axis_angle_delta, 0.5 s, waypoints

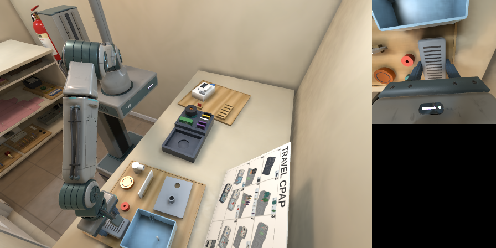R 423 -516 25, 0 1 -100, 9 -100 0, 55. Base. Camera 749 -572 679, -32 63 -71, 90 43 -2

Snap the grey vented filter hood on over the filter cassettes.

position: 0.2 1.2 6.9; rotation: -0.01 -0.02 1.00 0.5; gripper: 5.2
base: 0.0 0.0 0.0
